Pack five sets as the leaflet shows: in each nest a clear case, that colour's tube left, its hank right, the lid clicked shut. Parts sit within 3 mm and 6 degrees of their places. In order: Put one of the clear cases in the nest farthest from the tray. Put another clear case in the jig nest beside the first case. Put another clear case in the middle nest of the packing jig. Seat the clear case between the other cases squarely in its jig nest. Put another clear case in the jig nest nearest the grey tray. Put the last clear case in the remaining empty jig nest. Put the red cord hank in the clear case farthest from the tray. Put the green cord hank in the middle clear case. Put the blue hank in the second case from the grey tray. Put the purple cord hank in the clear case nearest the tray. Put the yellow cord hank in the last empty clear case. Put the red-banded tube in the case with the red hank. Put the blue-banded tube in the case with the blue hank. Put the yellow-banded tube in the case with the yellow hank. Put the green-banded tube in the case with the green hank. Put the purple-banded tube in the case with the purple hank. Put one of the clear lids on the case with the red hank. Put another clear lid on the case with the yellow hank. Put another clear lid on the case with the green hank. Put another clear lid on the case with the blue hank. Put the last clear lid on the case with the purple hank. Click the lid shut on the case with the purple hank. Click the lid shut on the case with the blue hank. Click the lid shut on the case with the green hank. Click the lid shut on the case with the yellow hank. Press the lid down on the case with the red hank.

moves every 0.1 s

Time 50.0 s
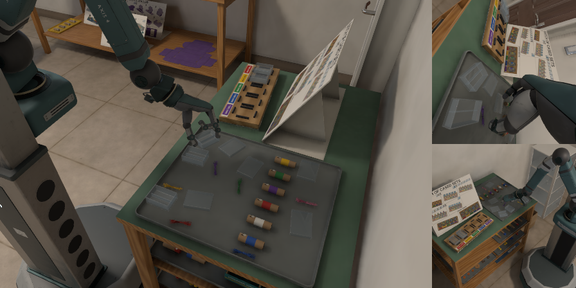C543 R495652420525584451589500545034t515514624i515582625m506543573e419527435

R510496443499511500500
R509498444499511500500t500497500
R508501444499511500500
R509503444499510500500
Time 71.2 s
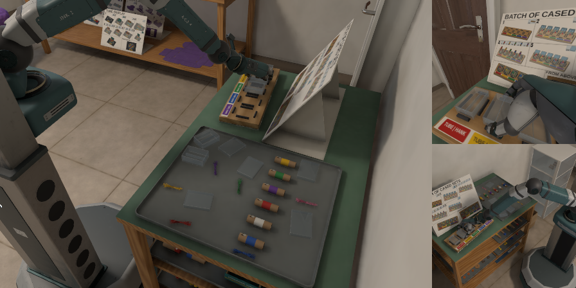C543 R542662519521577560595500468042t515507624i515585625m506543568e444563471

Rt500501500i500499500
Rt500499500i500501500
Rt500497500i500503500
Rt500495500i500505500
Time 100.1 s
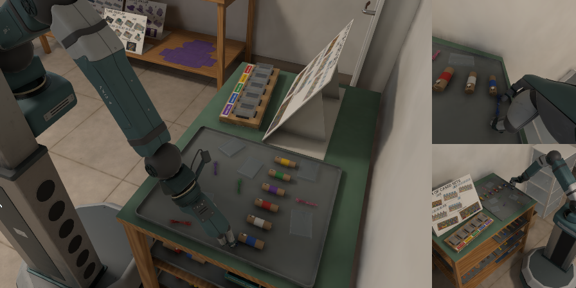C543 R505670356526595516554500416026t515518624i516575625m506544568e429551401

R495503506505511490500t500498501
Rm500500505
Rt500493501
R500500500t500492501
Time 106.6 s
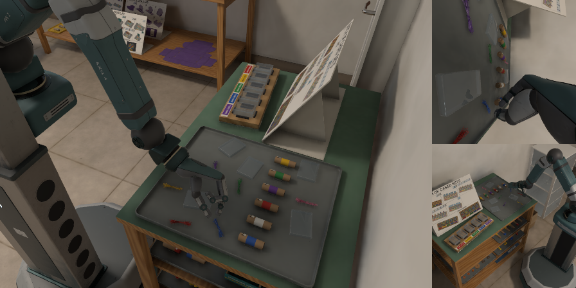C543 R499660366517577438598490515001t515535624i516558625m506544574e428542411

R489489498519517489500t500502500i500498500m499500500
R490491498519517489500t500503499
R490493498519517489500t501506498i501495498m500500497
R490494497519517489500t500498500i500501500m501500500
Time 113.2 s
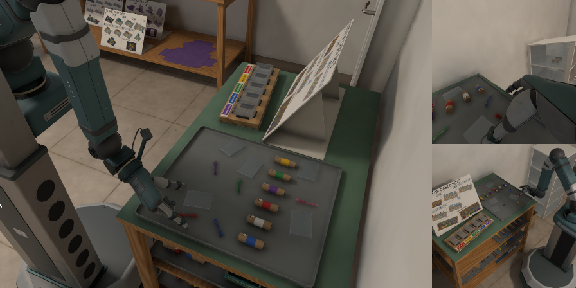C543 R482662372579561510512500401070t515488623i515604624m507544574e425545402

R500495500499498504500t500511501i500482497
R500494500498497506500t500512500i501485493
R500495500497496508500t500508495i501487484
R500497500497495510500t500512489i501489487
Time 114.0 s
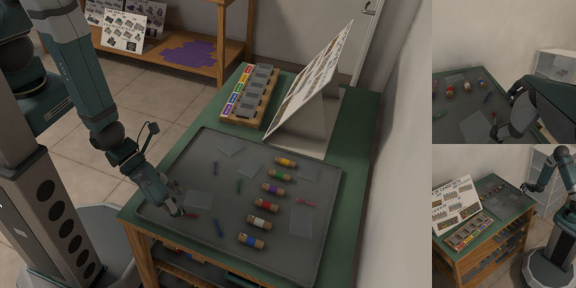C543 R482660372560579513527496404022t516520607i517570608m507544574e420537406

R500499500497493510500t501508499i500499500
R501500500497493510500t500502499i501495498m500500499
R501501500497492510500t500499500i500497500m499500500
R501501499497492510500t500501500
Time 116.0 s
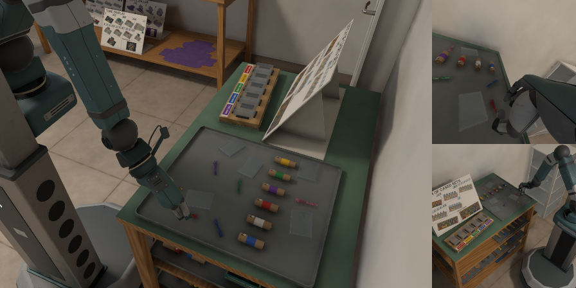C543 R481665372526595516553500415011t517528606i517566607m506543574e419536408

R501520501
R501524501i500501500
R501519500t500502500
R500511499498498501500t500503499i500498499m500500499
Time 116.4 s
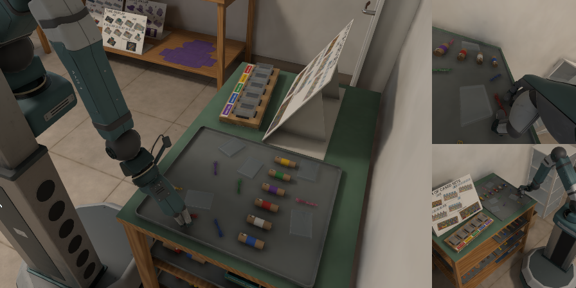C543 R481673372526595516553500415013t517527606i517567608m506543574e424542405

R500504497497495504500t500503500i500497500m500501500
R500501496496492506500t500501500i500498500
R500500495495491507500t500503499i501497499m500500498
R501500494494488508500t500506498i501495498m500500497
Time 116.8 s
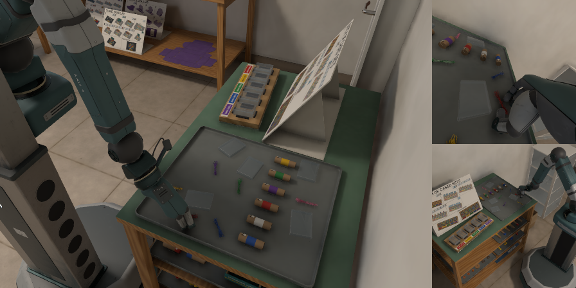C543 R481675370517598513561500421009t518530606i518564607m506544573e424543404

R502500494492486508500i501495498m500500497
R502500493491485508500i500496499m500500497
R503500493491485508500t499496502i499503502m500500502
R504500493491485508500m500500502
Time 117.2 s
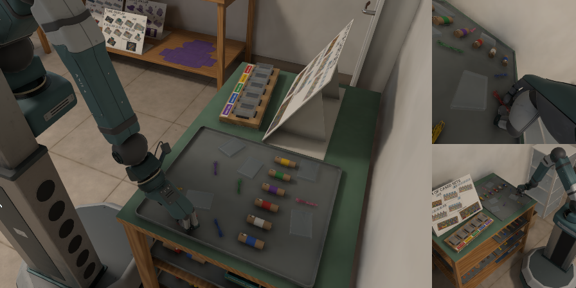C543 R481675367504600504576499435003t518534605i518560606m506544570e424543404

R505499494491484507500t500496502
R505500494490484507500i499503501m500500502
R506500494490485506500
R506500496491486505500m500500502
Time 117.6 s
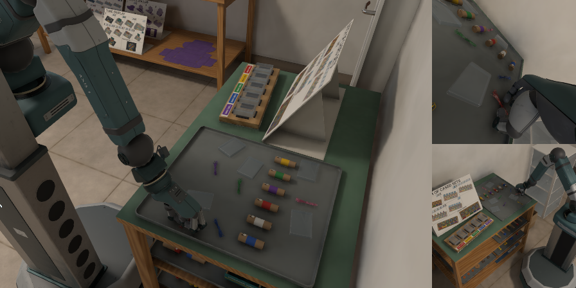C543 R483674364495599490588500453008t518530606i518563607m506543573e425544404

R507500496492488504500i500502501
R505500497493490503500
R504501498495493502500i500502502
R502501500497496501500i499502502
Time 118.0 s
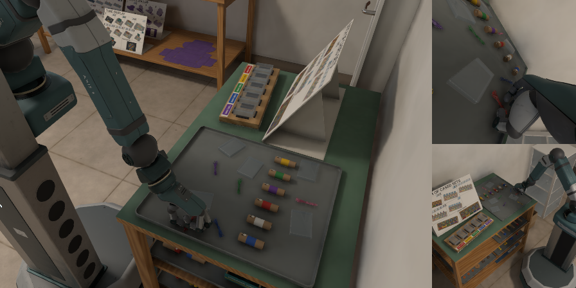C543 R485674362493598480594500467009t518530606i518564607m506544574e426545404

R501501500
hold
Rt500505500i500496501
hold
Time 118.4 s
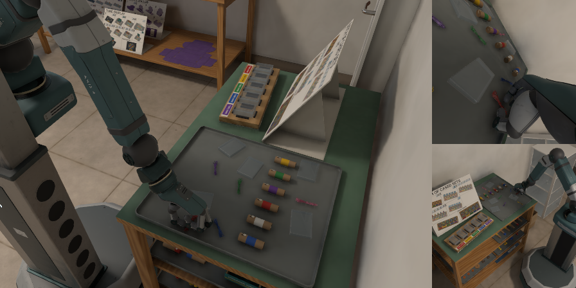C543 R485674362493597478595500468007t518531607i518563608m506544574e426545404

Ri501495500
Rt500502500i501495500
Ri501495500
Rt500502500i501495500
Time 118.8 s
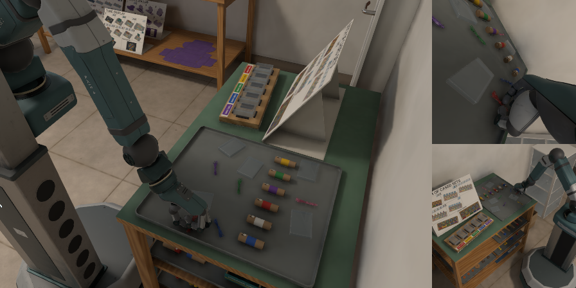C543 R485674362493597478595500468001t518535607i519558608m506544574e426545404

Rt500498499i500499499
Rt500501498i500498498m500500499
Rt500503497i500496497m500500497
Rt501505498i501495498
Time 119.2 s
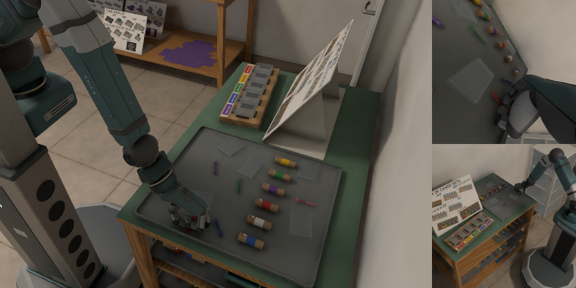C543 R485674362493597478595500468001t518535606i519557607m506544572e426545404

R499500500m500500497
R499496500i501494498m500500497
R500491500t500506498m500500497
R500484500t500504498i500496498m500500497
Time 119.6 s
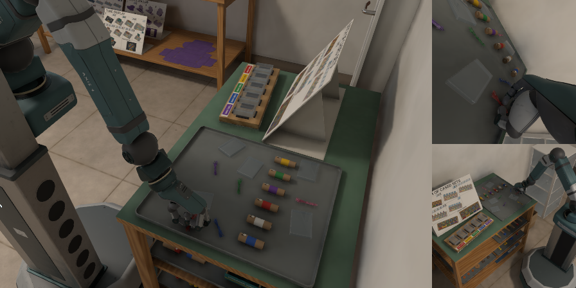C543 R485672362493597479595500468001t518534606i519556608m506544569e425544404

R500480500t500503499i500498499m500500497
R500481500m500500497
R500484500
R500491500
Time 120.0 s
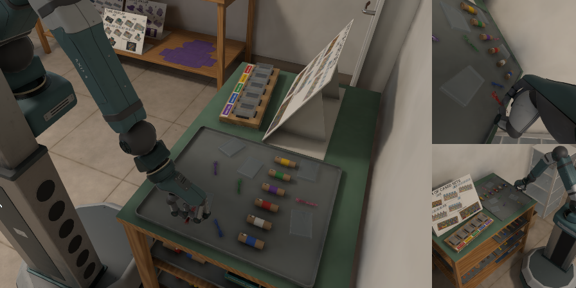C543 R485665362493597478595500468001t518535606i518557608m506544566e422539407

R500496500
hold
hold
R504494510500498500500
R509488523499494500500
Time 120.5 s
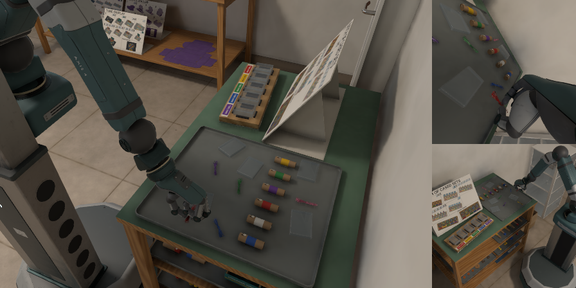C543 R486664364493597479595500469001t518535606i518557608m506544565e421538408

R514483538498490500500
R518484549497486500500
R522485557496483500500
R523487562496482499500t500503498i501497498m500500501
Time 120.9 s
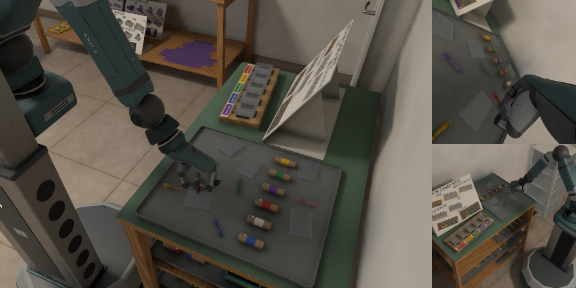C543 R493657381498596473599499487001t518535606i518557608m506544565e421532418

R523489564496481499500t500504498i501496498m500501500
R524491566495480499500m500501499
R525493566495480499500t500505498i501495498m500501498
R525494566495480498500t500506497i501494497
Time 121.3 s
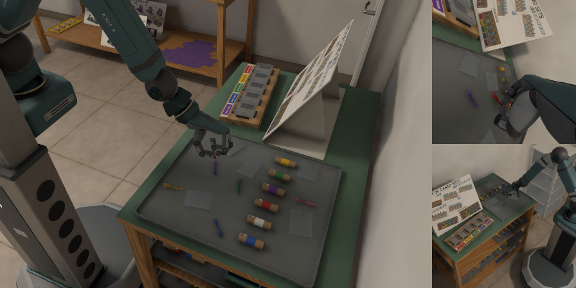C543 R502653406507594467599498514001t518535606i519557608m506545565e422530429

R524494567495480497500m500500498
R523496567495481497500
R524497567495481497500t501507497
R524497567495481497500
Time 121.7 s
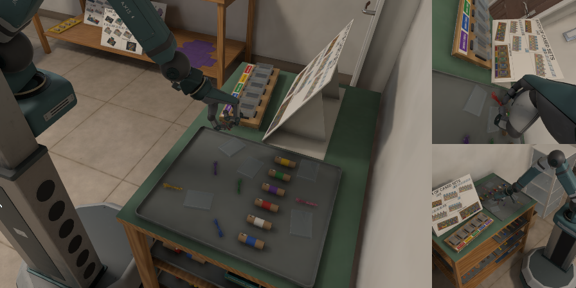C543 R512651432520591463591496541001t518535606i519556608m506545563e425531439

R524498567495482497500
R523499567495482496500
R523499566495483496500
R523500566496483496500
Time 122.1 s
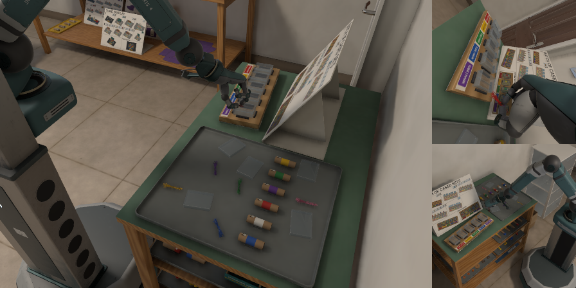C543 R522650457533587463578497563001t518535607i519556608m506545563e429535450

R523501567496484496500
R523501567496484495500
R523501566496485495500
R523502565496486495500
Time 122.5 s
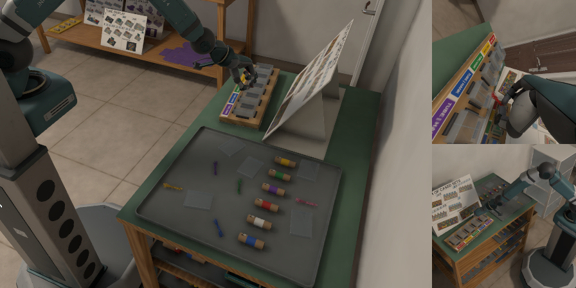C543 R532650483546582466562497578001t518535607i519556608m506545563e433542460

R523504565496486495500
R523504565496487495500
R522505566497487495500
R522506564497488495500
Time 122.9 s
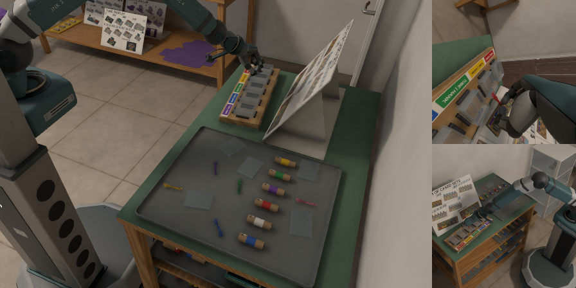C543 R542651509557577471546499589001t518535607i519556608m506545563e438553471

R520507558498490495500
R518507550499492496500
R512507536499495498500
R507505523500497499500
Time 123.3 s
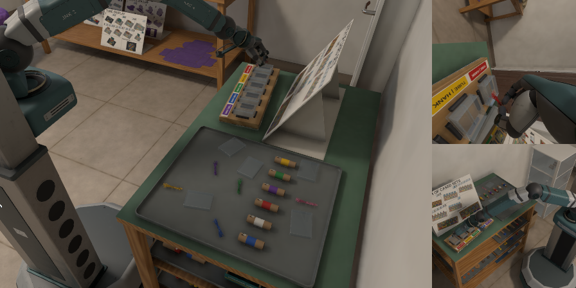C543 R549654529563574476536500593001t518535607i519556608m506545563e442566479

R504503512500498499500
R502502507t500505498i500495498
R501501504t500503498i500497498m500500501
R500500502m500500502
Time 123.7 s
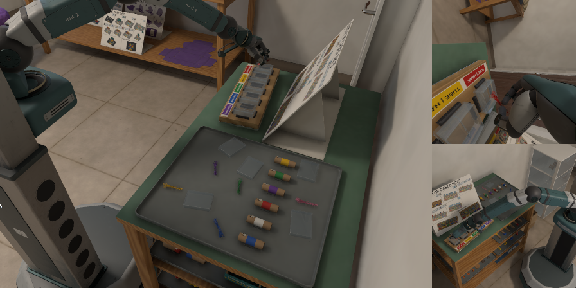C543 R551655532564573477534500594001t518535607i518557608m506545563e442570481

Rm500500503
Rt500503499
hold
hold
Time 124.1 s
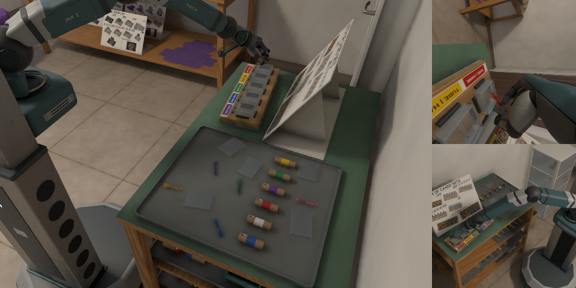C543 R551655533564573477534499594001t518534607i519557608m506545566e442570481

R499505501501501502500
R498511501501501503500
R498514501
R498513501
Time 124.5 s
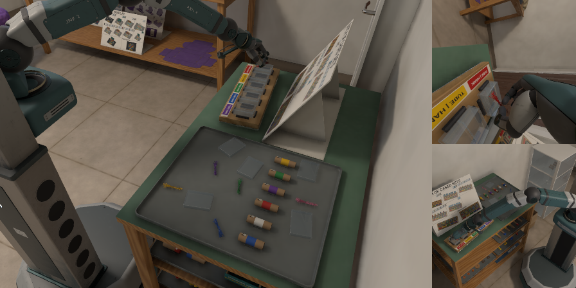C543 R550658533562575477535500593001t518534607i519557608m506545566e443572481

R498510501
R497508501
R498505500
hold
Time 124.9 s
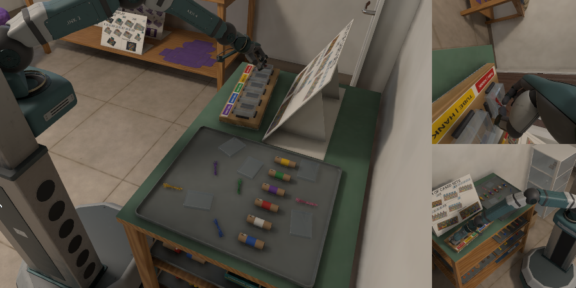C543 R549661533562575477535499594001t517535607i518557608m506545566e443573482

Rt501504498i501496498
Ri501495498
Ri501496498m500500499
Rt500501499i500499499m500500499
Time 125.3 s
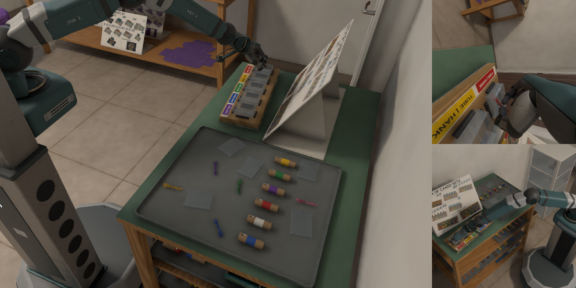C543 R549661533562575477535500594001t517535606i519557608m506545566e443573482

Rt500499500i500501500m500500501
Rt500496501i499503500m500500501
Rt500494501i499505500
Rt501492500i499508499m500500502
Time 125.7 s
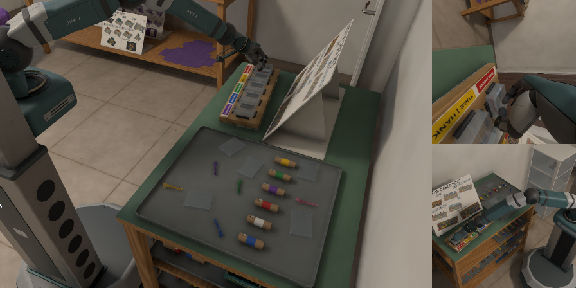C543 R549662533562575477535500594005t516532606i518559608m506545566e443573482

Rt501492501i499507500m500499505
Rt502493501m500499507
hold
R499500501t501500501m500500503
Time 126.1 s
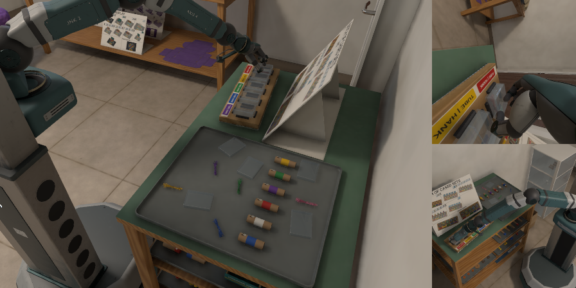C543 R549662533562575477535500594016t518524607i517566608m506543573e443573482

R499498500t500504500
R498490497501501500500m500500501
R498482490501502501500
R494481472501505502500
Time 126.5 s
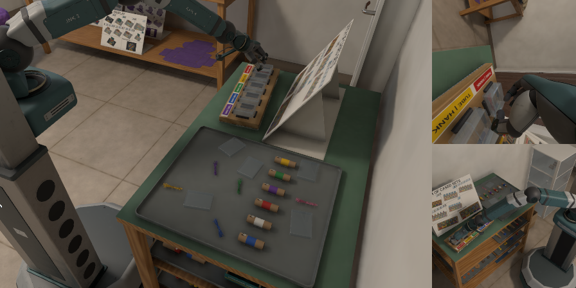C543 R548658532561576477536499593013t518527607i517566608m506543574e442570481

R490486455502508503500t500503500i500498500
R488490443503510504500t500501499i501497499
R487493438503512505500t500502500i500498500
R487495435504513506500t500501499i501498499
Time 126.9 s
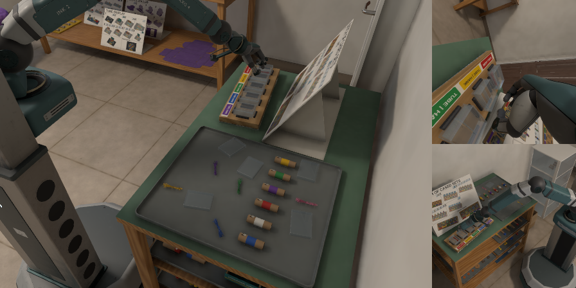C543 R543654511554579472548498588010t518529606i518564608m506543574e440556472

R487496434504514506500t500499500i499500500
R488497434504515506500t500501500i499500500
R488498433505516506500t500500501i500500501
R488499432505516505500
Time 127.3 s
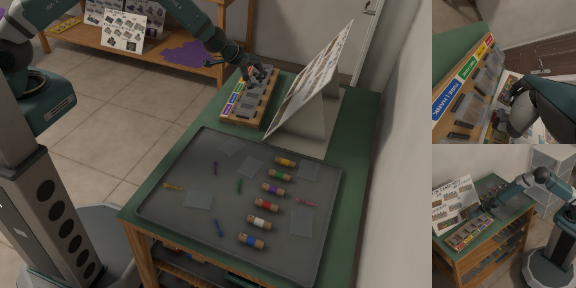C543 R537653485542585468565497576009t518530607i518564608m507543574e437546461

R488500433505516505500
R487501433505517505500
R487502433505517505500t500500499
R487502432505518505500i500500499
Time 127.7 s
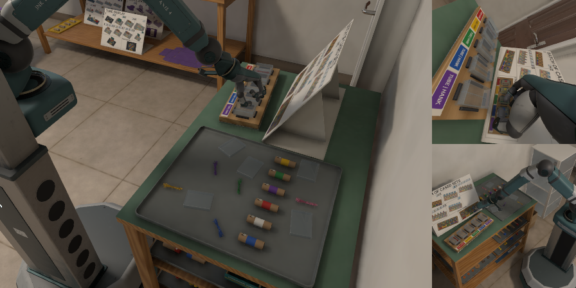C543 R532653459528590466581496558009t518530607i518564608m507543574e435541450

R487503433505518504500
R487504433505518504500
R487505433505518504500
R487506433505519503500
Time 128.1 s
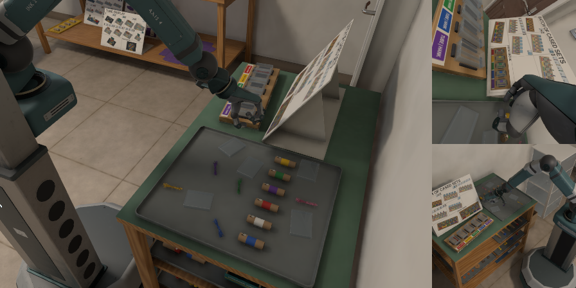C543 R526655433515594468593497536009t518530606i518564607m507543574e434539439

R486508433505519503500
R486511433505518502500
R487512435504517502500
R488515441504515502500
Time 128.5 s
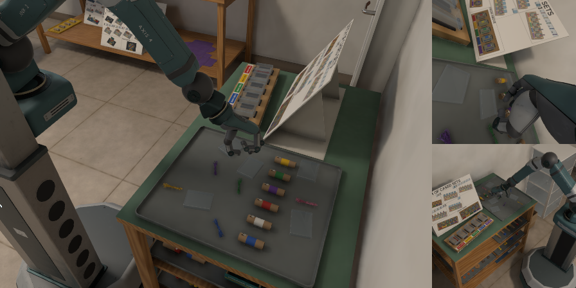C543 R520659407504596473599499510009t518530606i518564607m507543574e434541428

R489515451503512501500
R492513466502508500500
R495509479500505500500
R497505488
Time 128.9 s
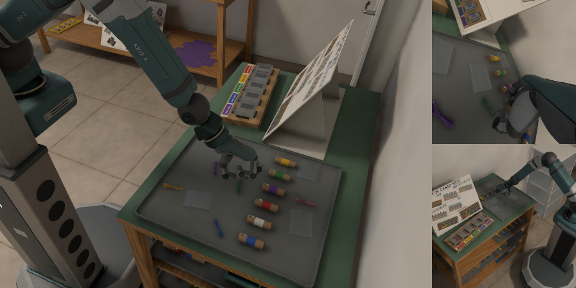C543 R517665392500597476600500497009t518530606i518564607m507543574e435545421

R499503494
R499501497
R499501498
hold
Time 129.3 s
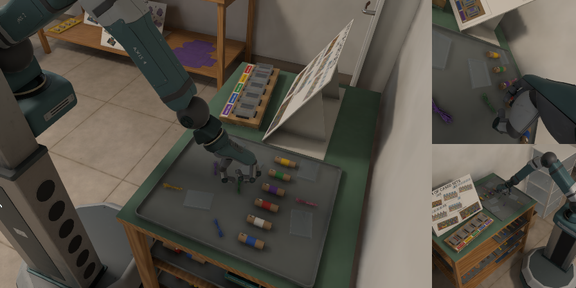C543 R516665391499597476600500497009t518530606i518564607m507543574e435545420

hold
hold
R500509499
R501518499500501500500
R501523499
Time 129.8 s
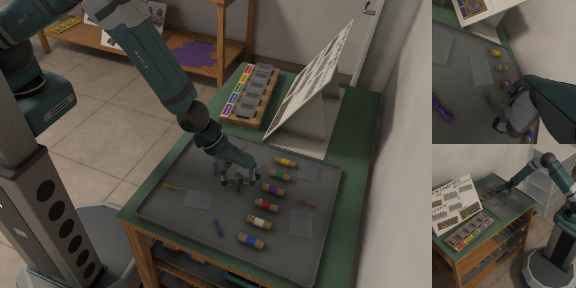C543 R516669390499597476600500496009t518530606i518564607m507543574e436548419

R500519500
R499511500500500500500
hold
hold
Rt500505501i500496501
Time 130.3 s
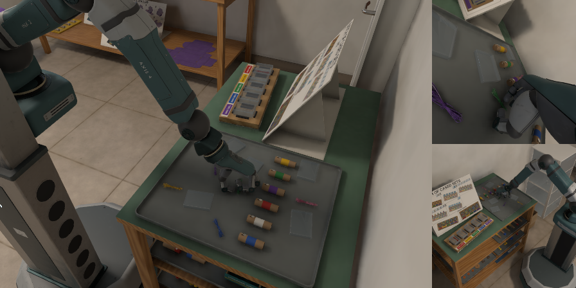C543 R517674390499597476600500496009t518530606i518564607m507543574e438551418

Rt500505500
Rt500504500i500495500
Rt500502500i501495500
Ri501495500
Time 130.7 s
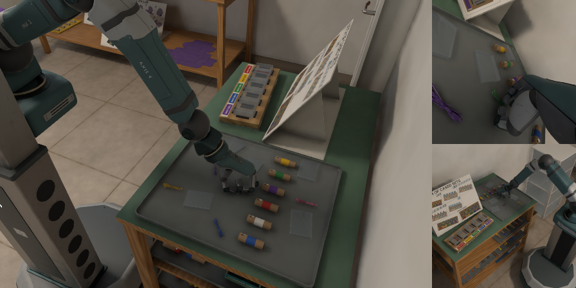C543 R517674390499597476600500496002t518535606i518559608m507543574e438551418

Ri501495500
Rt500499499i500499499
Rt500502497i500497497m500500498
Rt501505497i501496497m500500497
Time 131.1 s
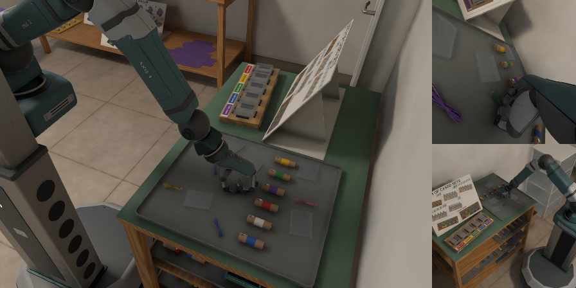C543 R517674390499597476600500496002t517534606i519557607m507544574e438551418

R500496500t501504498i501497498m500500497
R500490500t500501499i500498499m500500497
R500484500i500499499m500500497
R500480500m500500497
